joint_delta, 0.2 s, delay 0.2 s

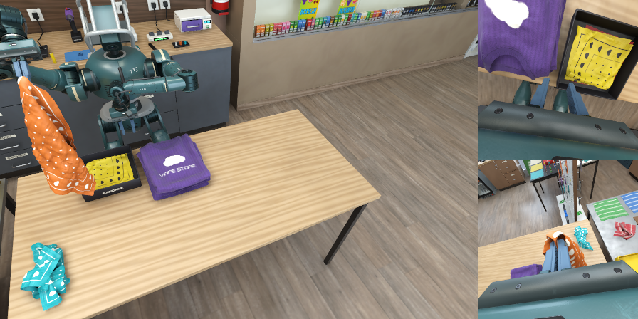R joints 144 42 -90 74 -90 92 33, 517 -287 607, 79 -1 -62, -3 -100 -2, 3. L joints 105 9 -88 110 99 -90 101, 334 -41 199, 11 0 -99, -1 -100 0, 35. Torso joints 352. Base. Camera 1468 -65 1102, -61 34 -72, 43 90 6

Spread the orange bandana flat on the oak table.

R500501500500500500499497 L500499500499500500500500 B503554499
